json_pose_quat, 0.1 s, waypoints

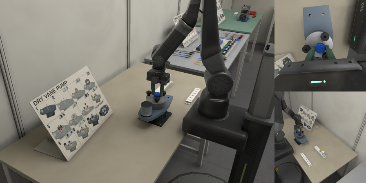R 345 50 150, 0 0 -100, -100 0 0, 37. Base. Camera -133 1116 799, 43 -76 -48, -87 -50 1
{"arm": {"position": [0.345, 0.050, 0.150], "rotation": [0.001, 0.706, -0.708, 0.001], "gripper": 0.037}, "base": [0.000, 0.000, 0.000]}

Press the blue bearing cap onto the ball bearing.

{"arm": {"position": [0.343, 0.049, 0.140], "gripper": 0.026}}
